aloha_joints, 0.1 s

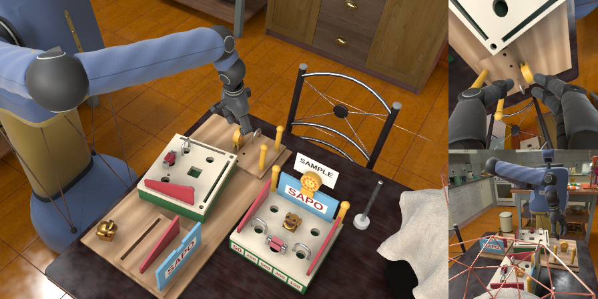R joints 113 15 -106 97 -62 22 27, 751 141 154, 0 25 -97, -87 48 12, 36, tips 0 -30 177, 15 29 178, -15 28 178. Torso joints 564. Base. Camera 1229 -756 1139, -34 58 -74, 84 54 3
[1.972, 0.256, -1.857, 1.698, -1.078, 0.382, 0.477, 0.23, 0.000, -0.030, 0.177, 0.015, 0.029, 0.178, -0.015, 0.028, 0.178, 0.564, 0.000, 0.000, 0.000]

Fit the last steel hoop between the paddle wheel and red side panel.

[1.921, 0.220, -1.837, 1.632, -1.037, 0.344, 0.595, 0.24, 0.000, -0.030, 0.177, 0.015, 0.029, 0.178, -0.015, 0.028, 0.178, 0.563, 0.000, 0.000, 0.000]
